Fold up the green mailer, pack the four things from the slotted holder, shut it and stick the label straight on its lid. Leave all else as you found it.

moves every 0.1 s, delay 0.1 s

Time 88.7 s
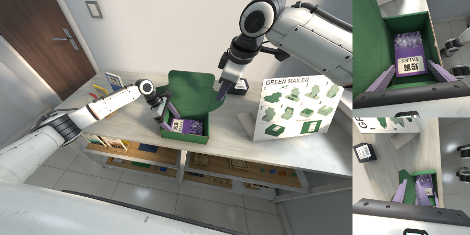C549 R546575345504596528452526416030e599532282 L501627347550587492485500401114e414571300 E511549

L484454496501501500500
L477466493502502501500
L468478497507507504500
L460483507516516508500
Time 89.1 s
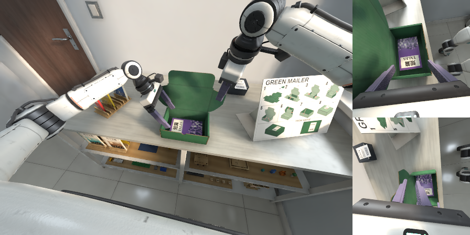C549 R546575345504596528452526416030e599532282 L493608346549587494484502401114e406563300 E511549

L455484514523522511500
L454484516525523513500
L454483516525523513500
L455482516524522513500
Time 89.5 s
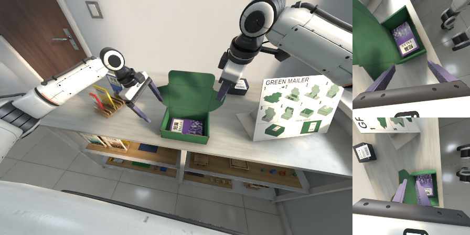C549 R546575345504596528452526416030e599532282 L474601351535593510454527415114e395556296 E511549

L455482516524522513500
L456482516525523513500e469483471
L455482520525523512500
L454483527524522512500
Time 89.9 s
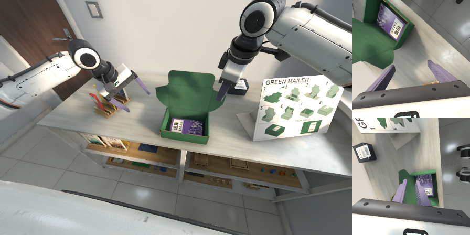C549 R546575345504596528452526416030e599532282 L454593358524590536423541451114e382549285 E511549

L454486533524522512500
L453488538525522512500
L453488540524522512500
L455488539523521512500
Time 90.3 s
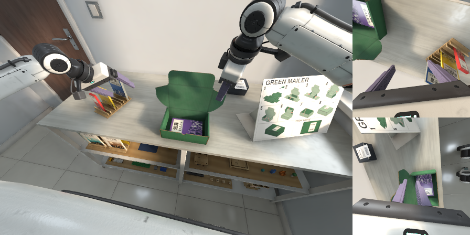C549 R546575345504596528452526416030e599532282 L433586372526576559406535496114e372544271 E511549

L459489536522519511500
L464490530520516509500
L467491527518514508500
L470495526515512508500
